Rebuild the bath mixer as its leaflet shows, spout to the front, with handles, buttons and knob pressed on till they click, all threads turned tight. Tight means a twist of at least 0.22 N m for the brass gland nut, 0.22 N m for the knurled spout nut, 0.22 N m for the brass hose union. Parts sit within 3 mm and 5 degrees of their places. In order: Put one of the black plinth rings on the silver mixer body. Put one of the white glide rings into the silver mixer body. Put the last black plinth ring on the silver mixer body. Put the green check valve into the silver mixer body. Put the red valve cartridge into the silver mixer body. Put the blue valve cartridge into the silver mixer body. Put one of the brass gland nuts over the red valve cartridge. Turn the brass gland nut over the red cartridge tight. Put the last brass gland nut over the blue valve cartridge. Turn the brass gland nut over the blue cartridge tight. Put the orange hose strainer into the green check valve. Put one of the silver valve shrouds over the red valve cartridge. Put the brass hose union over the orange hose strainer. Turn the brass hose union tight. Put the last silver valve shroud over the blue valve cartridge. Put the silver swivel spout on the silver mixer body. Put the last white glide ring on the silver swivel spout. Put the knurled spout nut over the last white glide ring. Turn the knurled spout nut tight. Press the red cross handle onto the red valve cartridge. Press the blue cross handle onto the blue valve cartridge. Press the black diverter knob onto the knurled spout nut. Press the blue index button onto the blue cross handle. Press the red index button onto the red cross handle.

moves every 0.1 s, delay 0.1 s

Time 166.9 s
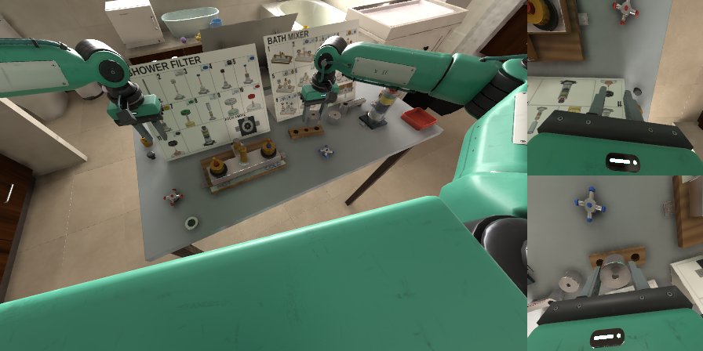C558 R544613382499600500403500476050e622552329 L418603346500600500403500477033e361522276

R468479479500498500500 L462505509503523500500
R460475474500497500500 L452507507504529500500e482516480
R457472472500497499500 L448508503505532500500e481516476
R457472471500497499500 L450510503505534500500e483517478
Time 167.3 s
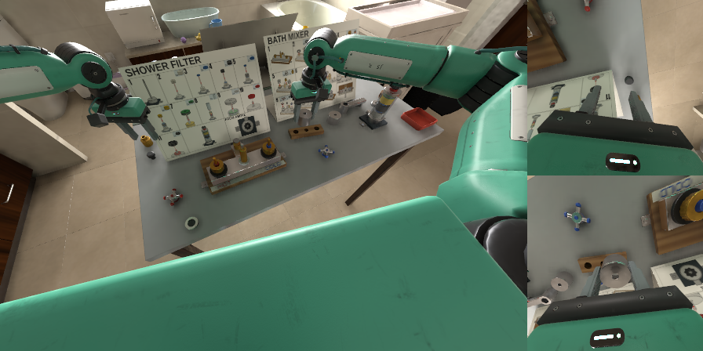C558 R533605374499600501404500474050e617549333 L403605350501600503400500508054e355527270

R457472471499497500500 L463513518505535499500e493519497
R457474472499497501500 L477516535504536498500e504520517
R457478472500496500500 L488519544504534498500e513519532
R456483471500496500500 L494520542504529499500
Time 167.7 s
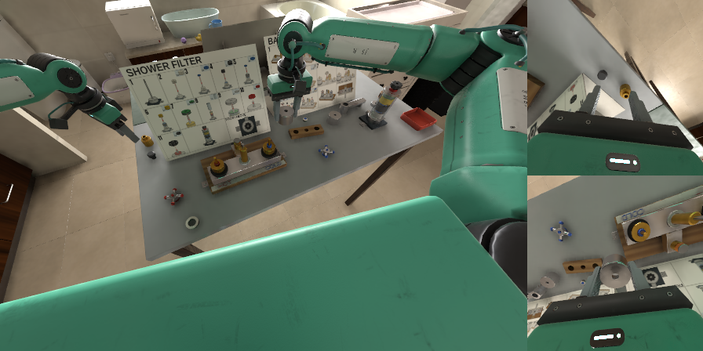C558 R515594363500600500405500470050e605543340 L387611358507599508417501556054e352535268

R453487469500497500500e458489515 L498518527503518500500
R453492468500497500500e457489513 L500515510
R453498467500497500500 L501508501501501500500
R453502468500497501500 L501503499
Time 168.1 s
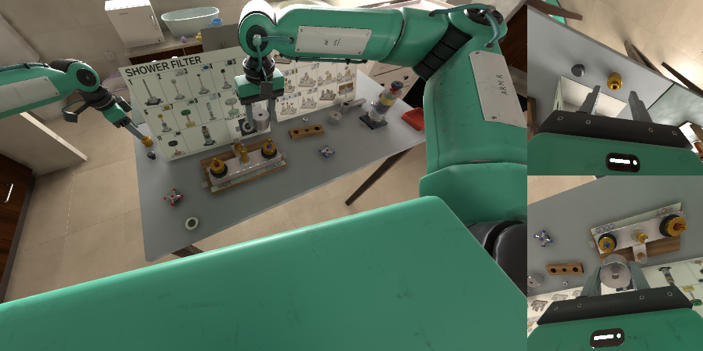C558 R492589348501600501407501464050e582537347 L385620369511599509436500577054e356542276

R454504469500497501500
R454506469500497501500 L502499500
R456508470500497501500
R460510473500497500500e454502501
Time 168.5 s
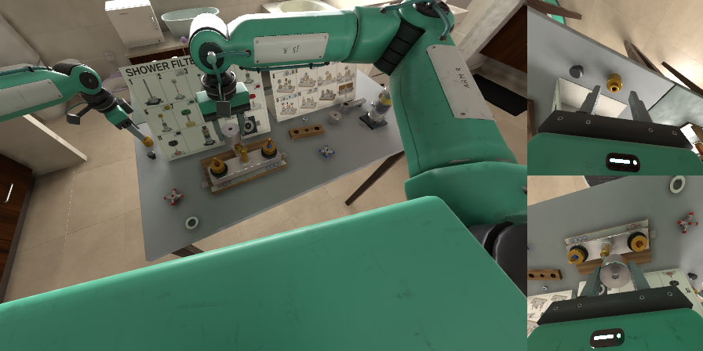C558 R472591335501600500408501460050e561538349 L385621369511599509436500577054e356542277

R475514483500498500500e470504500
R491516492
R501510498
R502503500
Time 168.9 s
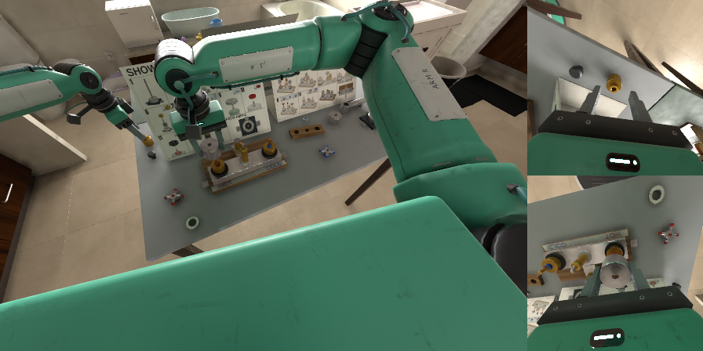C558 R463597329501600500409501458050e554539350 L386621370511599509436500577054e356542277

hold
hold
hold
hold
